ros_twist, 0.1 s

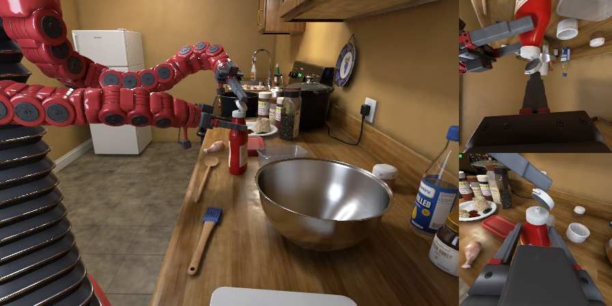R 513 560 153, 28 92 -29, 96 -29 0, 58. L 520 574 238, 84 -32 -43, 30 95 -11, 0. Camera 1067 -11 374, -67 65 -37, 70 72 0

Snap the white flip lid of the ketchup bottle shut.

right_twist: {linear: {x: 0.000, y: 0.000, z: 0.000}, angular: {x: 0.00, y: 0.00, z: 0.00}}
right_gripper: {position: 0.053}
left_twist: {linear: {x: -0.056, y: -0.054, z: -0.047}, angular: {x: 0.00, y: 0.00, z: 0.00}}
left_gripper: {position: 0.000}
